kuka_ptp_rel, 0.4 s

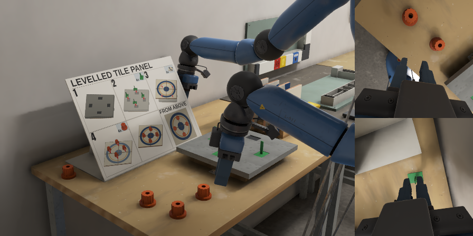R joints 19 38 51 14 -87 -82, 640 -350 68, 11 22 -97, 89 -45 -1, 14. L joints -10 -25 135 0 -98 26, 315 175 103, 20 -4 -98, 28 -96 9, 28. Torso joints 778. Base. Camera 55 1053 579, 37 -86 -34, -92 -39 0

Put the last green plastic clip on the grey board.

R: PTP_REL {A1 -0.08, A2 0.62, A3 -5.92, A4 0.12, A5 5.81, A6 -1.33}
L: PTP_REL {A1 0.00, A2 -0.13, A3 0.11, A4 0.00, A5 0.06, A6 0.00}
